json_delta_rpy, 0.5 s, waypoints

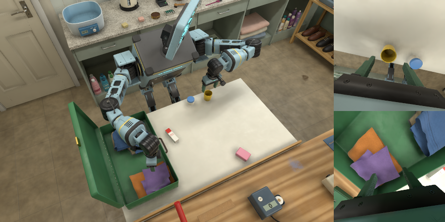R 646 -328 133, -1 0 -100, -92 39 1, 70. L 323 201 115, -8 0 -100, 2 -100 0, 77. Base. Camera 1115 -432 1240, -54 22 -81, 42 91 -3

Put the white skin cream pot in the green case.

{"right": {"position": {"x": -41.8, "y": 88.0, "z": 14.4}, "rotation": {"roll": -2.2, "pitch": 1.7, "yaw": -8.2}}, "left": {"position": {"x": -3.8, "y": 2.8, "z": -63.7}, "rotation": {"roll": -0.3, "pitch": 2.5, "yaw": 0.0}}}
